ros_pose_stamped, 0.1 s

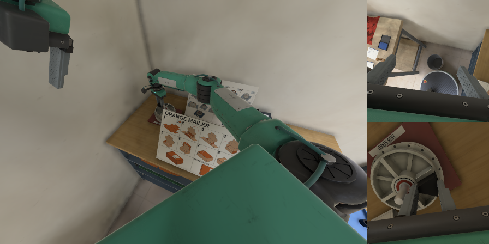R 799 -236 106, 0 -1 -100, 96 27 0, 33. L 379 99 589, 10 59 -80, 64 -66 -40, 110. Base. Head -30 49. Camera 124 -40 684, 57 -33 -75, -50 -87 0
right_pose: {position: {x: 0.7987, y: -0.2360, z: 0.1056}, orientation: {x: 0.603, y: 0.798, z: -0.003, w: 0.000}}
right_gripper: {position: 0.0335}
left_pose: {position: {x: 0.3786, y: 0.0990, z: 0.5890}, orientation: {x: -0.897, y: -0.312, z: -0.149, w: 0.274}}
left_gripper: {position: 0.1100}
base: {forward: 0.0000, left: 0.0000, turn_left: 0.000}
head: {pan: -0.520, tilt: 0.851}

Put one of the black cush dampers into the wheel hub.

right_pose: {position: {x: 0.7978, y: -0.2349, z: 0.0951}, orientation: {x: 0.599, y: 0.801, z: -0.003, w: 0.004}}
right_gripper: {position: 0.0278}
left_pose: {position: {x: 0.3785, y: 0.0991, z: 0.5890}, orientation: {x: -0.897, y: -0.312, z: -0.149, w: 0.274}}
head: {pan: -0.518, tilt: 0.851}
